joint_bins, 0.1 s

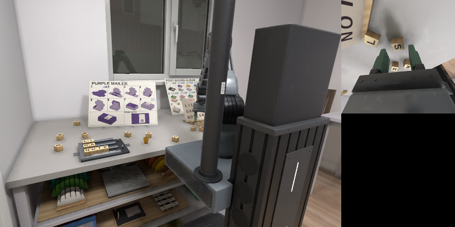R joints 26 28 112 0 40 17, 441 -183 789, 0 0 -100, -68 -73 0, 47. Torso joints 388. Base. Camera -454 525 1119, 85 -47 -26, -48 -88 3

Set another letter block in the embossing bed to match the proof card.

129 129 129 129 127 125 128 128 128 128 128
